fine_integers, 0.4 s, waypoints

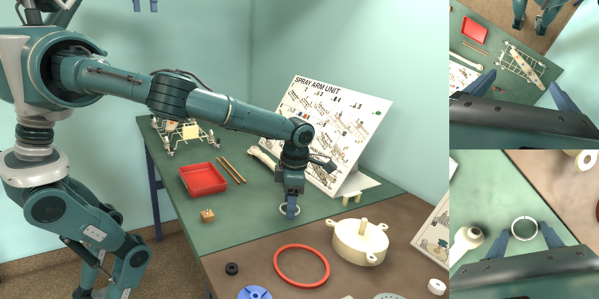R 407 -638 13, 0 0 -100, -75 -67 0, 65. L 351 -27 493, 0 2 -100, -1 100 2, 110. Base. Camera -128 -1009 466, 58 70 -42, 77 -64 0
40726,-63786,1267,28649,-12829,86,6487,35117,-2680,49278,205,-31372,-265,11000,0,0,0

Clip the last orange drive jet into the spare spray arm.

40711,-63808,1110,28639,-12837,108,2480,35096,-2665,49286,205,-31373,-265,11000,8,2,0
